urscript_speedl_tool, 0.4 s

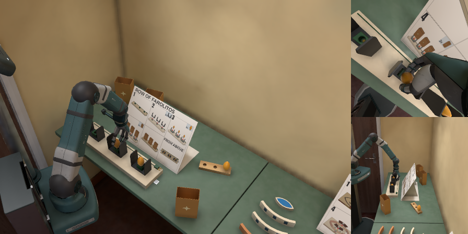R -272 1357 1170, -38 80 -47, 50 60 62, 38, tips 16 20 124, 24 73 125, 7 74 125. Base. Camera 1451, 2 70 71, 100 -2 0

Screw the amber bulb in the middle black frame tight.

speedl(in_tool([0.006, 0.000, 0.001, 0.00, -0.83, -1.11]), a=5)
rq_move(176)
set_thumb([-0.003, 0.011, 0.000])
set_index([0.000, -0.008, 0.000])
set_middle([0.001, -0.013, 0.000])
set_base([0.000, 0.000, 0.000])
